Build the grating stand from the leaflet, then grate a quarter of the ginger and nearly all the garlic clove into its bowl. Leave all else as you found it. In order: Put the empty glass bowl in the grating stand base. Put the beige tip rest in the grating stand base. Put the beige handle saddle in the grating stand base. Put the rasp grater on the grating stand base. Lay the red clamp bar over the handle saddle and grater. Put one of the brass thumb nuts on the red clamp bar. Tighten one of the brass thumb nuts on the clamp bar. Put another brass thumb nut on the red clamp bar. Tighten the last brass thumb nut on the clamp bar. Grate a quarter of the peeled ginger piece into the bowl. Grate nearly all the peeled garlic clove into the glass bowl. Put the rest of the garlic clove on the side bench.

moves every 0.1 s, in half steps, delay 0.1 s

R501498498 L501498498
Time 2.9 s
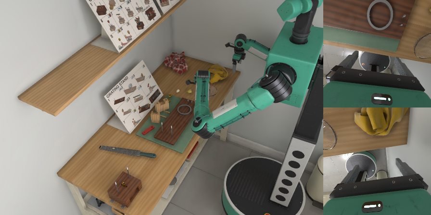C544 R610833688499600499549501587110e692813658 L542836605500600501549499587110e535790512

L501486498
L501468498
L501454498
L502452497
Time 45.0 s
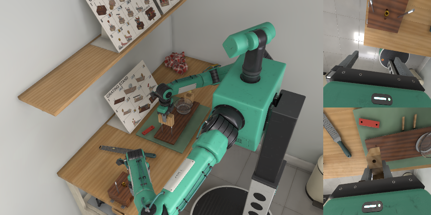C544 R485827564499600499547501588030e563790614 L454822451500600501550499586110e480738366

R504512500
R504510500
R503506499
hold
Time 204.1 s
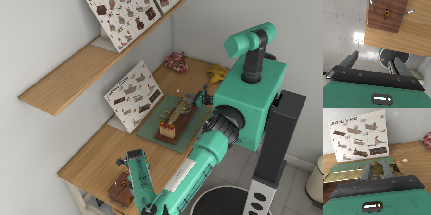C544 R515839624413521544545500589032e639780627 L454822451500600501550499586110e480739366

hold
hold
hold
hold
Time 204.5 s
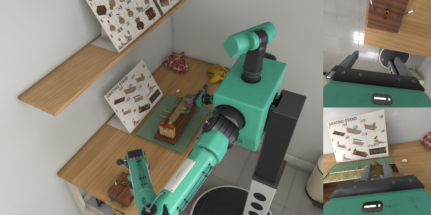C544 R515839625413521544545500589032e639780628 L454822451500600501550499586110e480739366

R507496504
R503490499
R488488471
R473492440
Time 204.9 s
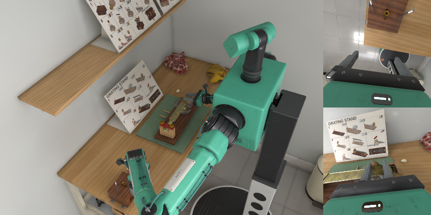C544 R515838624413522545546500589032e639779628 L454822452500600501550499586110e480739366

R465498422e468550476
R465502426
R477508454
R494514486
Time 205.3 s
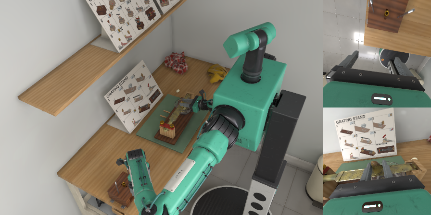C544 R508838609413522545546500589032e634788623 L454822451500600501550499586110e480739366

R508512511
R515508522
R518508530
R520508531
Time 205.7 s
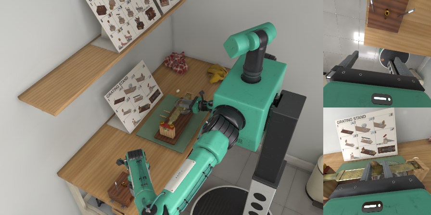C544 R509839611413521544545500589032e634789622 L454822451500600501550499586110e480739366

R520506531
R520506531
R520506531
R518506530
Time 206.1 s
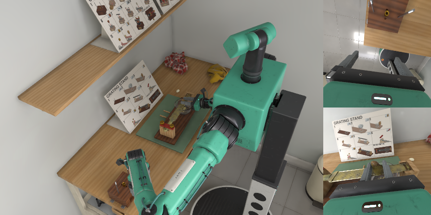C544 R511839616413521544545500589032e636785624 L454822451500600501550499586110e480739366

R518506530
R520506531e507480513
R520506531e506478514
R519504528
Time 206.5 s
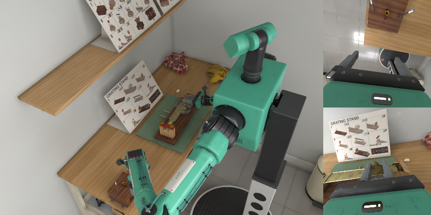C544 R514839622413521544546500589032e638782627 L454822451500600501550499586110e480739366

R513498518
R505490503
R488488471
R470492441
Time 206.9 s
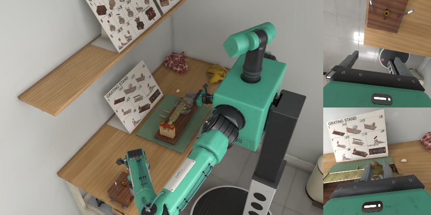C544 R516838624413522545546500589032e639779628 L454822452500600501550499586110e480739366

R462498423
R465502426e465550472
R479510455
R494514486
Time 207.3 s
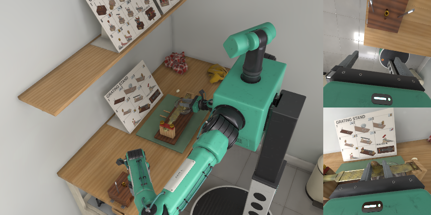C544 R508838609413522545546500589032e634788623 L454822451500600501550499586110e480739366

R508510511
R515508522
R519508528
R518508530
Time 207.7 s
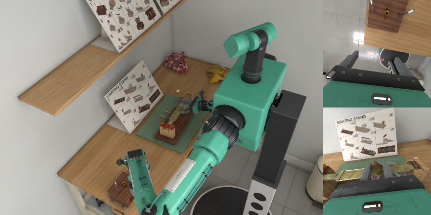C544 R508839610413521544545500589032e634789623 L454822451500600501550499586110e480739366

R519508533
R519508533
R520508531
R521508529
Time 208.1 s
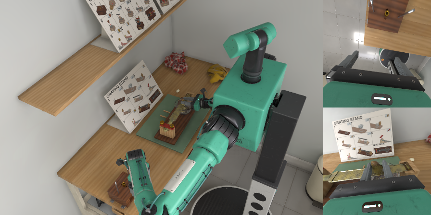C544 R511839617413521544545500589032e636785625 L454822451500600501550499586110e480739366

R520508531
R520508531
R520506531e507480513
R520506531e504478514
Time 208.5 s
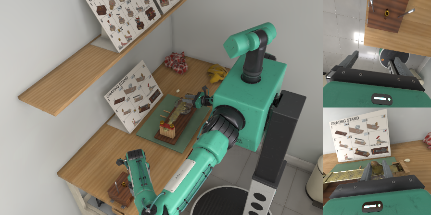C544 R514839622413521544545500589032e638782626 L454822451500600501550499586110e480739366

R514498521
R505490503
R488488471
R470492441
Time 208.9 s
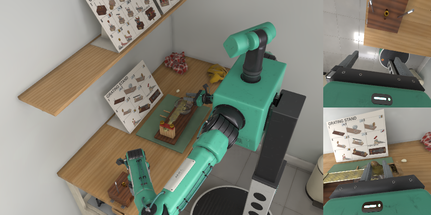C544 R516838624413522545546500589032e639779628 L454822452500600501550499586110e480739366

R462498423
R465502426e465550472
R479510455
R494514486
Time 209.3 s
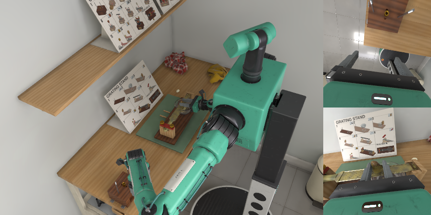C544 R508838610413522545546500589032e634788623 L454822451500600501550499586110e480739366

R508510511
R515508522
R519508528
R520508531
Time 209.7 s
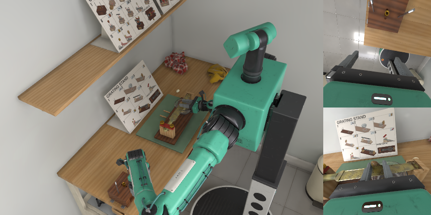C544 R508839610413521544545500589032e633789623 L454822451500600501550499586110e480739366

R519508533
R519508533
R520508531
R521508529
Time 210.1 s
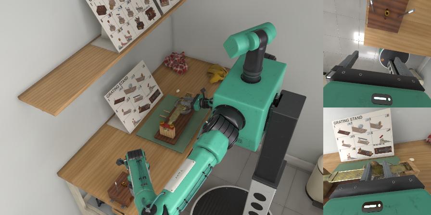C544 R511839617413521544545500589032e636785625 L454822451500600501550499586110e480739366

R520508531
R520508531
R520508531
R520508531e504480514
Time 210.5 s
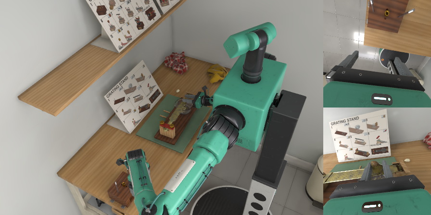C544 R514839621413521544545500589032e638782626 L454822451500600501550499586110e480739366

hold
R508508511
hold
hold
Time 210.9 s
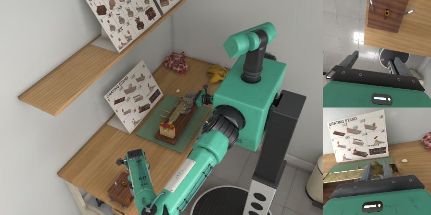C544 R515839625413521544545500589032e639779628 L454822451500600501550499586110e480739366

hold
hold
hold
R507496504
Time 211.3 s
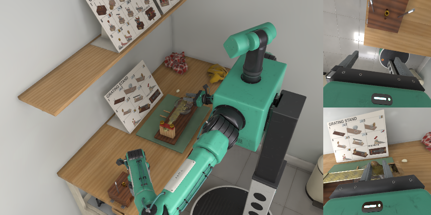C544 R515839625413521544545500589032e639779628 L454822451500600501550499586110e480739366

R503486499
R488484471
R473490440
R465496422
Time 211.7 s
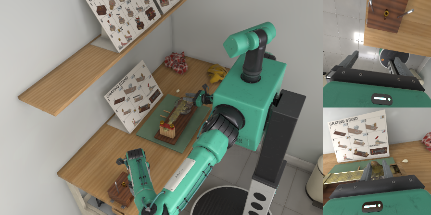C544 R515837623413522545546500589032e639780628 L454822452500600501550499586110e480739366

R465502426e465550472
R479512455
R494518486
R508514511
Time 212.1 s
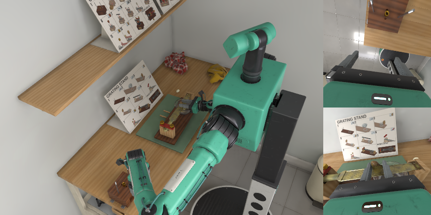C544 R508838609413522545546500589032e633789623 L454822451500600501550499586110e480739366

R514508521
R519508528
R518506530
R519506533
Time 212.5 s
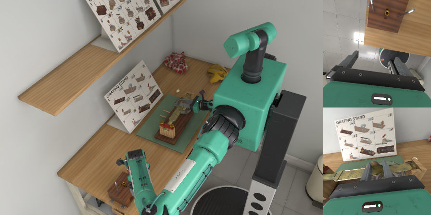C544 R509839612413521544545500589032e634788623 L454822451500600501550499586110e480739366

R519506533
R520506531
R519506528
R519506528
